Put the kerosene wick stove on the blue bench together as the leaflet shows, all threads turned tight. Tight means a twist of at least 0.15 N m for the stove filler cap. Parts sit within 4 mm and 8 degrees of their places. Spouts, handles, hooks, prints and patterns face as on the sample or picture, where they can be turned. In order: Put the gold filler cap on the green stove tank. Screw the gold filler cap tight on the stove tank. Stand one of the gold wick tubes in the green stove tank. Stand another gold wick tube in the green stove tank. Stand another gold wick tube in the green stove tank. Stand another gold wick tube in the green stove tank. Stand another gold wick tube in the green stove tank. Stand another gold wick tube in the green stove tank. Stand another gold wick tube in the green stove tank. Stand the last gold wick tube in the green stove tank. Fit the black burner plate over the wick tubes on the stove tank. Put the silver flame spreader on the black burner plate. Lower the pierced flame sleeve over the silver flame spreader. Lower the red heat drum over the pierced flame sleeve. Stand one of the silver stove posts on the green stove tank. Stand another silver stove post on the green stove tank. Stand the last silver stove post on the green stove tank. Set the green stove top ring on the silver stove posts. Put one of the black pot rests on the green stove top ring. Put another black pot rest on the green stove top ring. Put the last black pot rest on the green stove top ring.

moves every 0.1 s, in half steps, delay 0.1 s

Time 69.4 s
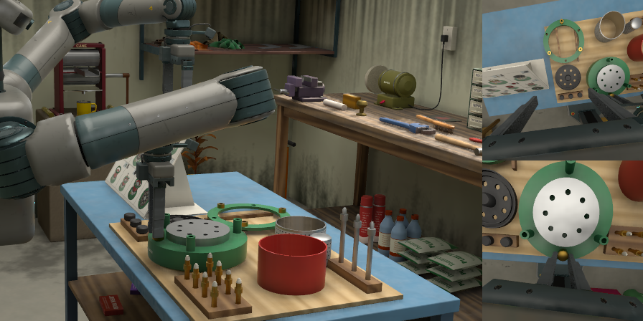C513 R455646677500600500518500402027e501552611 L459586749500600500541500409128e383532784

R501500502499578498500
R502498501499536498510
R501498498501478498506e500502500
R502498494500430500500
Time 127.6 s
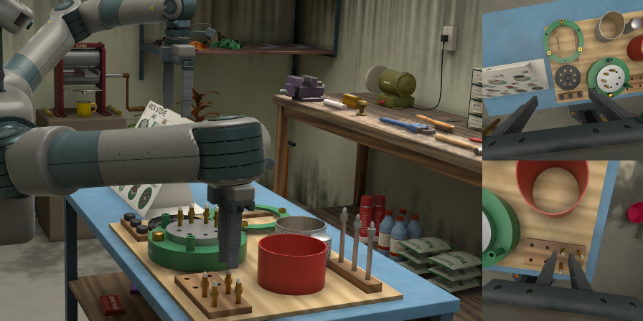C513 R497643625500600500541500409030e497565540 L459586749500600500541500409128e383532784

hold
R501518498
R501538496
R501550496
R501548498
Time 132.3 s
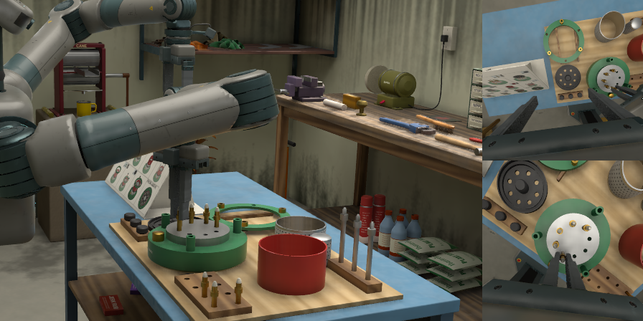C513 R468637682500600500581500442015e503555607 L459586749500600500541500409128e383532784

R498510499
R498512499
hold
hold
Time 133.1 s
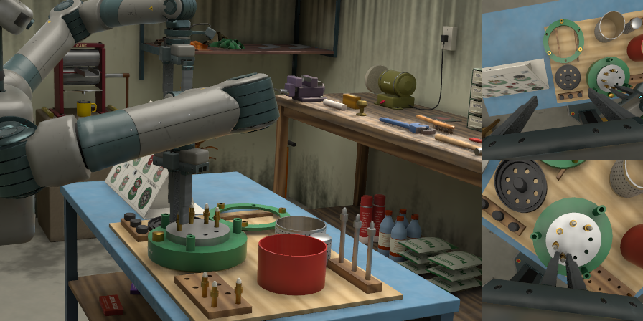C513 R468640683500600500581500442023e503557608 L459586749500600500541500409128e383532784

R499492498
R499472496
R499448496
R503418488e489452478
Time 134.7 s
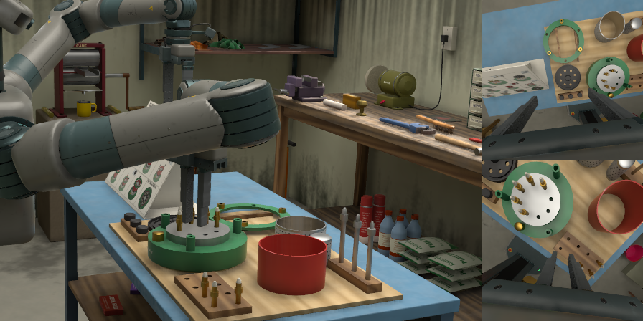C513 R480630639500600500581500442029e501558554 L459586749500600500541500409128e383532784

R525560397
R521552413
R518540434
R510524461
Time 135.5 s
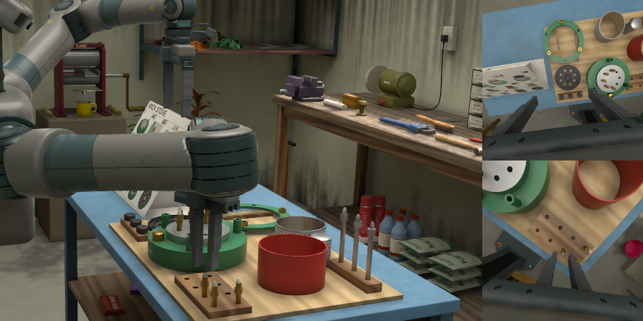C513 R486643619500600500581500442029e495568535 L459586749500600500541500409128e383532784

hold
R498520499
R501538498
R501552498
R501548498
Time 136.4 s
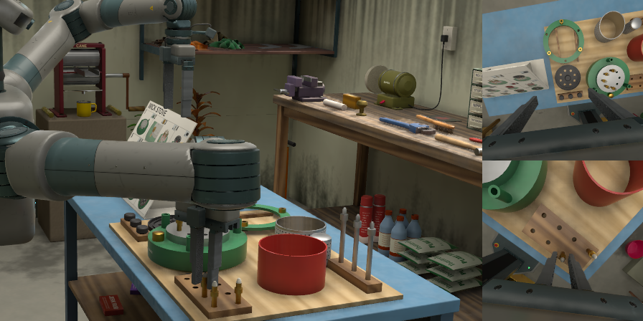C513 R486652619500600500581500442015e496573535 L459586749500600500541500409128e383532784

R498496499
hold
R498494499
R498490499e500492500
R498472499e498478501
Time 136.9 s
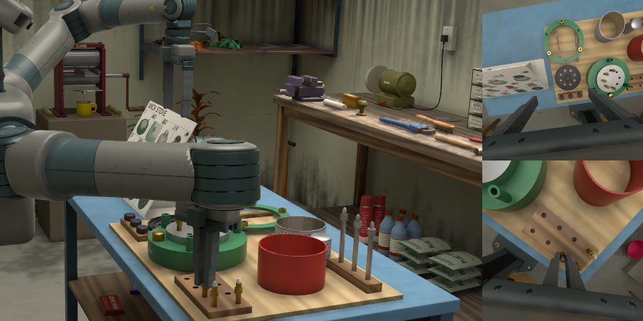C513 R486652619500600500581500442014e496573535 L459586749500600500541500409128e383532784

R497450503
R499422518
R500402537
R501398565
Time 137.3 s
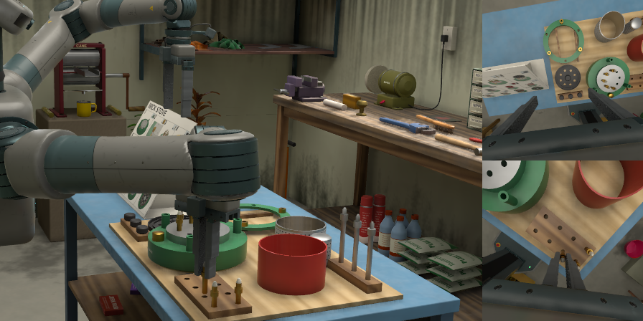C513 R486643620500600500581500442016e496566537 L459586749500600500541500409128e383532784

R501406583e524434587
R502422602
R502434610
R502446618
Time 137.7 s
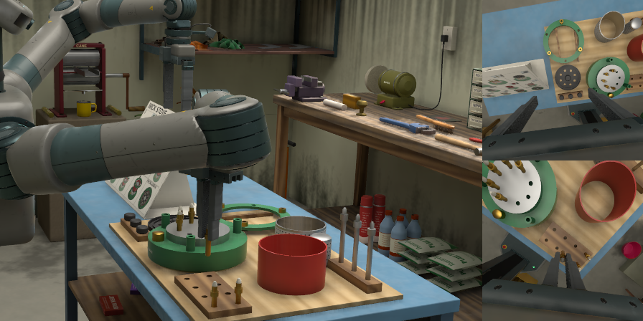C513 R487628635499600499581500442015e500556554 L459586749500600500541500409128e383532784

R503456621e519462623
R504468625
R503480627
R503494627
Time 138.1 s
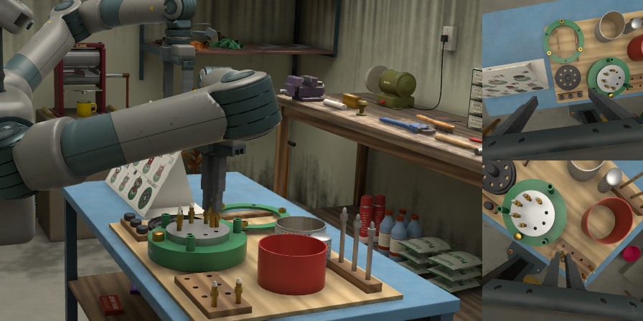C513 R488621655499600499581500442014e503550575 L459586749500600500541500409128e383532784

R504512625
R505536613e505520615
R503556596e503528596
R501566565
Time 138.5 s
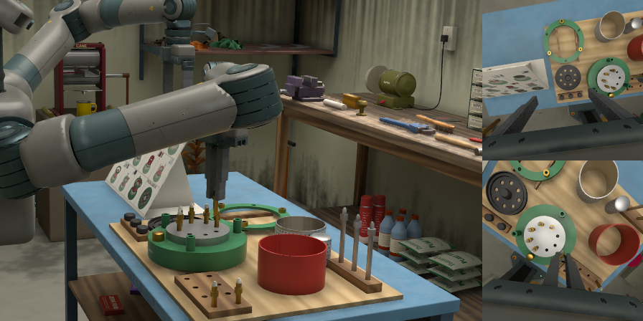C513 R489623677499600499581500442014e504552595 L459586749500600500541500409128e383532784

R501562533
R499542510
R500520500
hold
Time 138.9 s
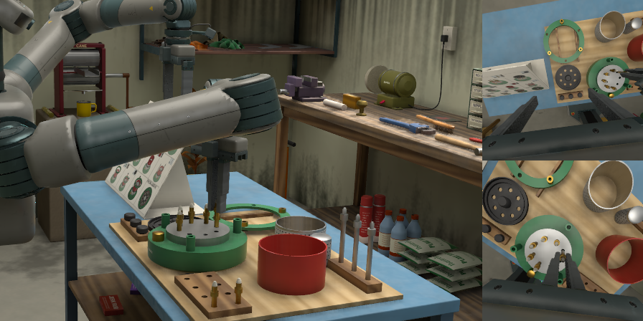C513 R489633683500600500581500442014e505557600 L459586749500600500541500409128e383532784

hold
hold
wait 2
R499498496
R500500494
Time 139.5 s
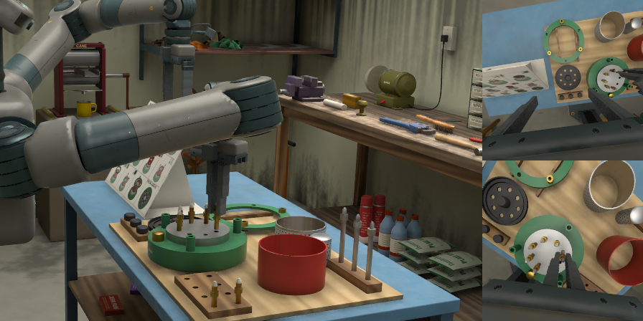C513 R489633683500600500581500442014e505557600 L459586749500600500541500409128e383532784

hold
hold
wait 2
R499500498
R498504499
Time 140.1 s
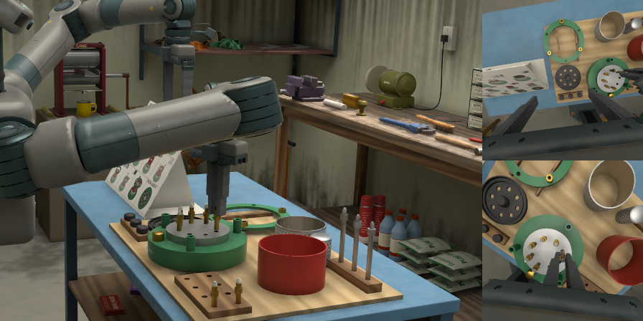C513 R489634683500600500581500442014e505557600 L459586749500600500541500409128e383532784

R498508499
R498512499
R499512498
R499514498
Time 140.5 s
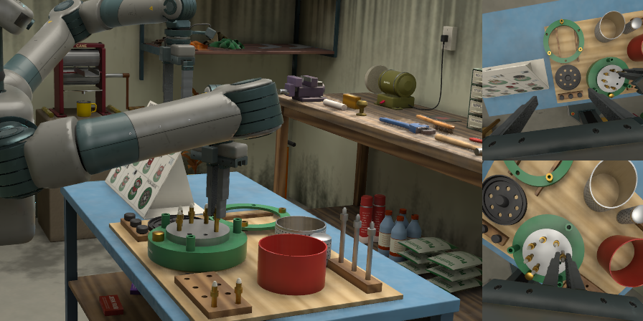C513 R489636683500600500581500442014e505558600 L459586749500600500541500409128e383532784

R499512498
R499512498
R499512498
R499514498
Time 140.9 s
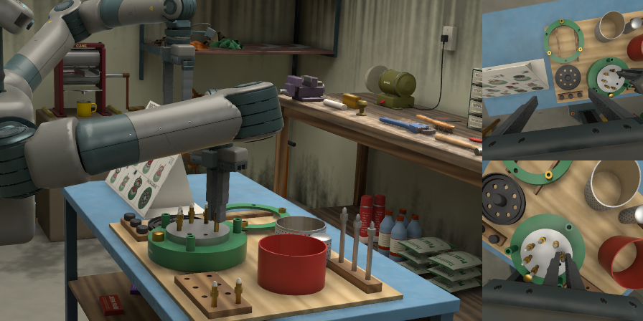C513 R489638683500600500581500442014e505560600 L459586749500600500541500409128e383532784

R499512498
hold
hold
R501500498501500498510
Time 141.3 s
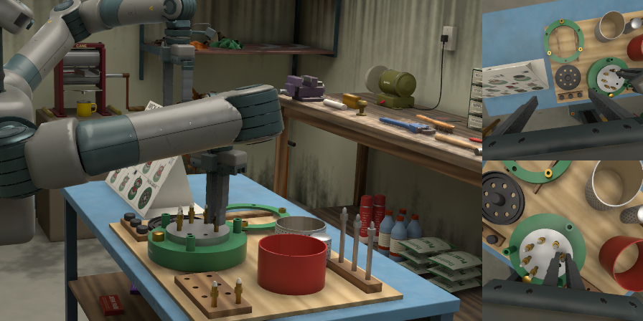C513 R489639683500600500581500442014e506560600 L459586749500600500541500409128e383532784

R501500498500500500509
R500498500
R498490499
R499470498
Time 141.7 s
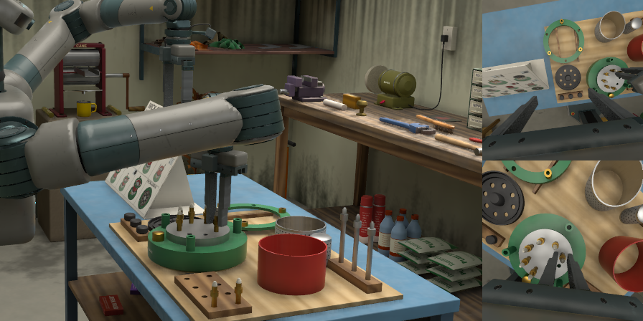C513 R489639683500600500581500442023e506560600 L459586749500600500541500409128e383532784

R499444496
R501418490501502498500
R502406476500504500500e488446474
R508418446500512500500
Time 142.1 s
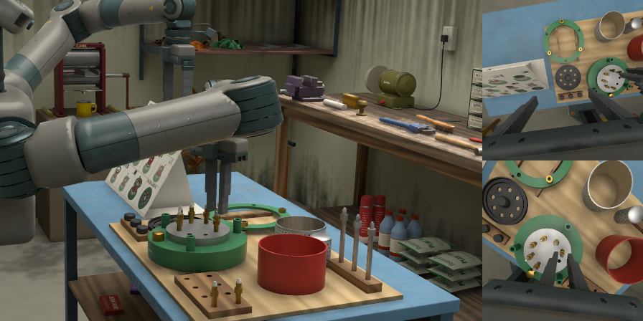C513 R489628682500600500581500441023e504554598 L459586749500600500541500409128e383532784

R515444413500518500500
R520478385500524500500
R524504372500526500506
R523522365500528500500e495518370
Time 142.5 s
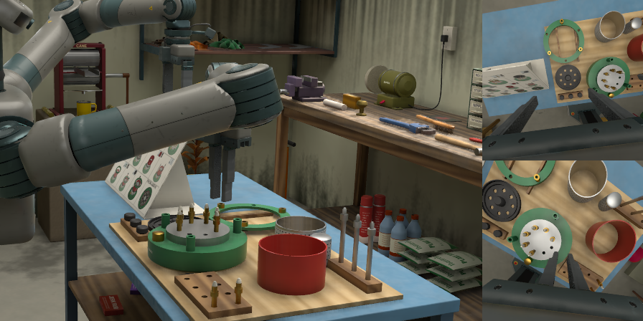C513 R493622665500600500573500432030e504551581 L459586749500600500541500409128e383532784

R523532367500528500500e490526373
R522540369500528500500e484530374
R521544373499526502500e480538379
R523550374498526501500e476544380
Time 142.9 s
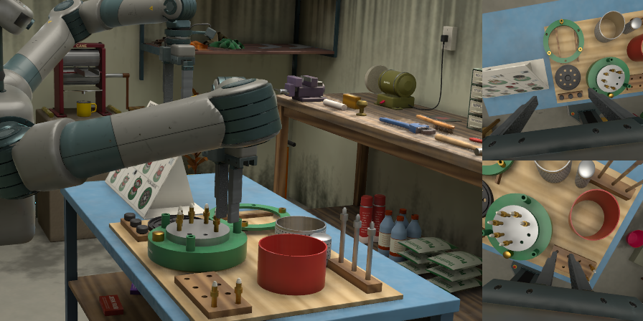C513 R497628643500600501561500421029e501556558 L459586749500600500541500409128e383532784

R523552376498526501500e469544382
R522554378498526499500e464546387
R519554383500524500500e458546392
R516546401498520499500
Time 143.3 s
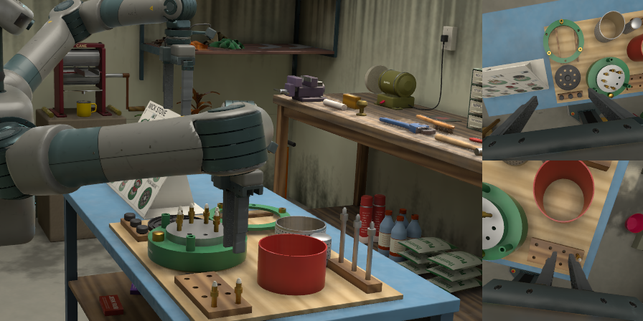C513 R501638623500600501548501412029e495563538 L459586749500600500541500409128e383532784

R512538423498516499500
R508520455498510499500
hold
hold
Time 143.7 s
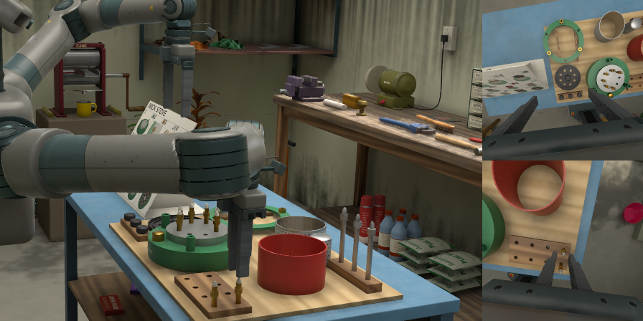C513 R503643612500600500542500409029e491568529 L459586749500600500541500409128e383532784

R496500499
hold
hold
R500518500
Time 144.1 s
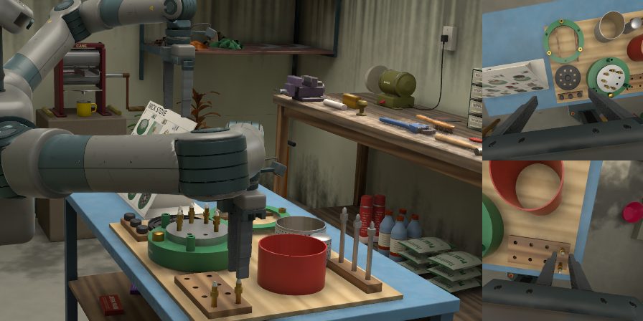C513 R503643612500600500541500409029e491568528 L459586749500600500541500409128e383532784

R500538500
R500550500
R500546500
R500532500
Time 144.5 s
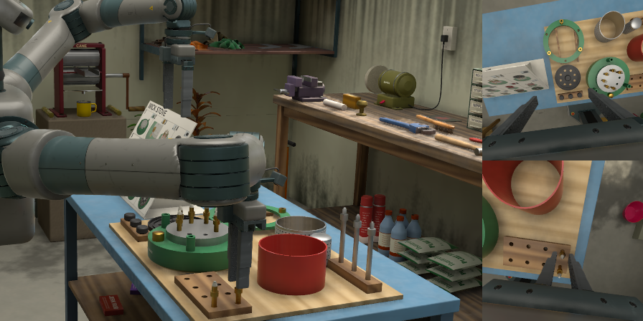C513 R503650612500600500541500409029e492571529 L459586749500600500541500409128e383532784

R498518499501500498479
hold
R498498499
hold
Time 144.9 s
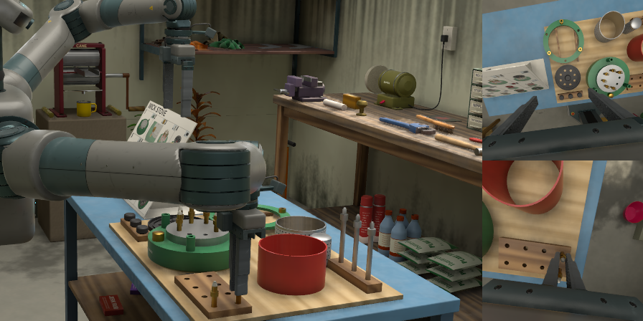C513 R503652612501600500541499409015e492572529 L459586749500600500541500409128e383532784

R498496499
hold
R498490499
R498472501
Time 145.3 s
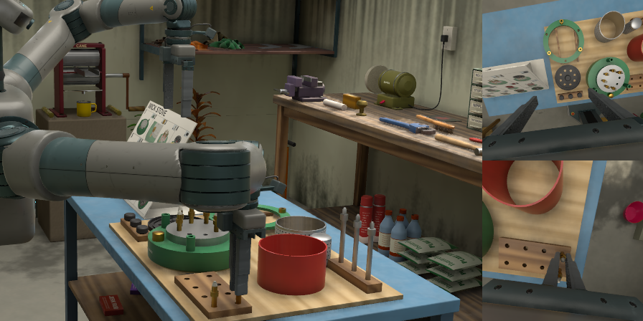C513 R503652612500600500541500409015e492572529 L459586749500600500541500409128e383532784

R497448505500502500500e499472504
R489420520500506500500e504458518
R480404538499510502500e512448534
R468404566499514502500e523442560
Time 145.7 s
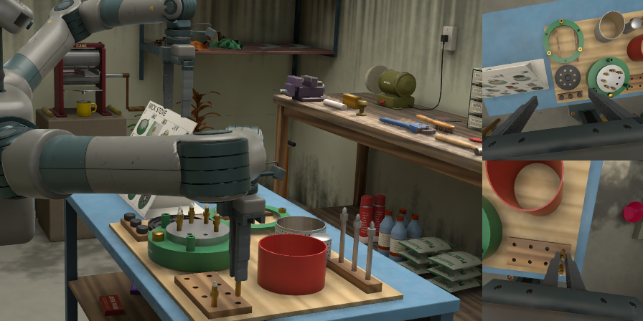C513 R501639616500600500538500407015e492566531 L459586749500600500541500409128e383532784

R459416584499520502500e530438581
R452432601500524500500e535440600
R448444608500526500500e535444611
R445456614500526500500e532450620
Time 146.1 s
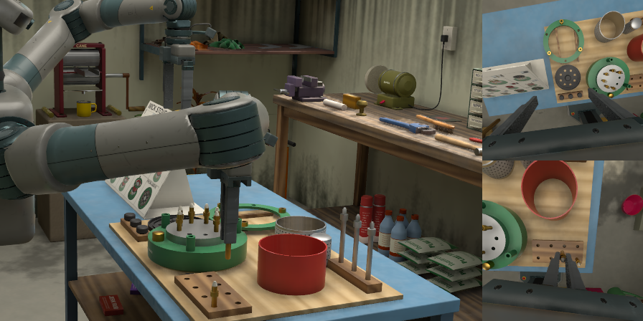C513 R495628631500600500527500404015e497556546 L459586749500600500541500409128e383532784

R444466616502526501500e525452625
R444476618502526501500
R444484618502528501500
R442494617502528501500
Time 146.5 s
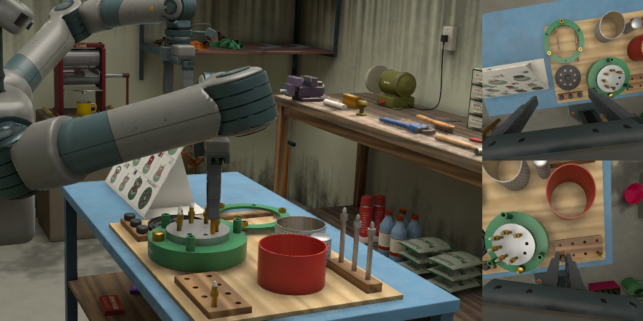C513 R486623651500600499511499401015e501548568 L459586749500600500541500409128e383532784

R444506618502528501500e505478636
R447522612502526501500
R452538603502524501500
R464550573502518499500
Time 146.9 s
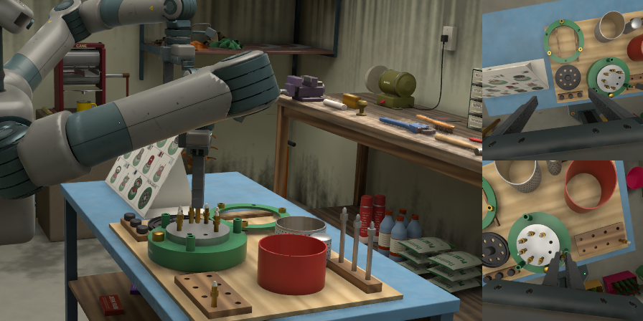C513 R477626670500600499495499400015e502545591 L459586749500600500541500409128e383532784

R476552545
R489536518502506501500
hold
R499504498
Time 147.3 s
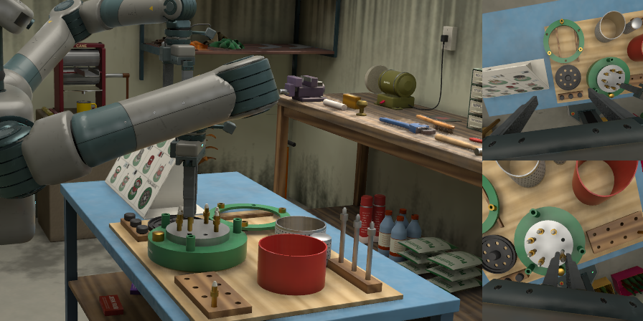C513 R474633676500600500490500401015e502548598 L459586749500600500541500409128e383532784

hold
hold
R499500498
R499504496498500499500
R499508496496500499500
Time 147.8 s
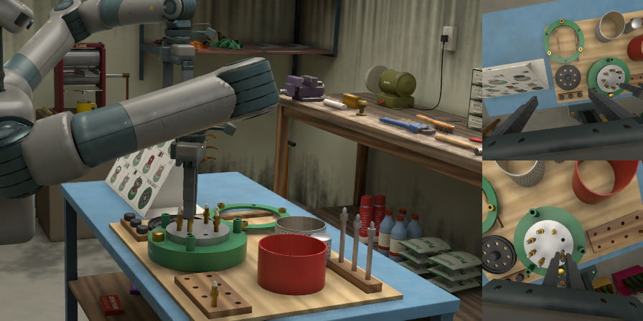C513 R474634676500600500490500401015e502549598 L459586749500600500541500409128e383532784

R501510496
R501510498496500499500
R499510498
R499512498
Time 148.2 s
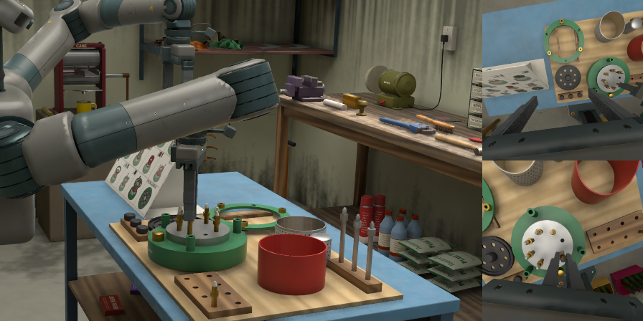C513 R474636676500600498490498401015e503550600 L459586749500600500541500409128e383532784

R499512498
R499512498
R499510498e501506502
R499510498e499500504
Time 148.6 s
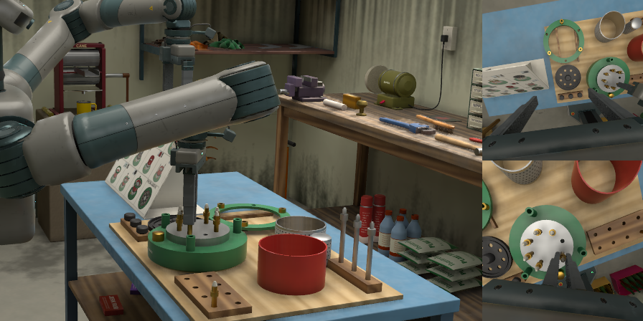C513 R474638676500600497490497401015e503551601 L459586749500600500541500409128e383532784

R499510498e501506502
R499508498e501506502
hold
hold
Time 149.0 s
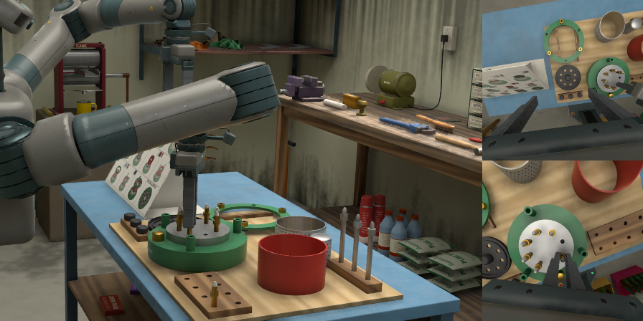C513 R474639676500600497490497401015e503551601 L459586749500600500541500409128e383532784

R499502498500500500510
R499500498500500500509
hold
R499490498
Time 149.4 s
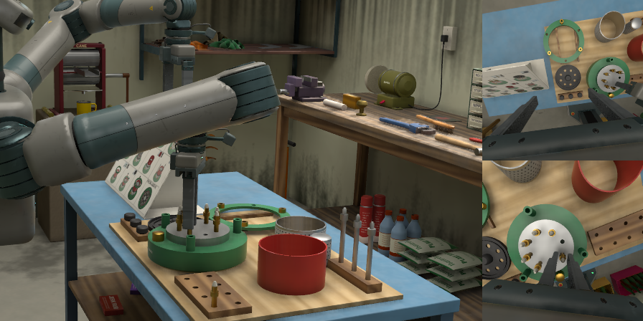C513 R474640676500600497490497401024e503551601 L459586749500600500541500409128e383532784

R499470498
R499446496
R503420490501498498500
R504406478501494498500
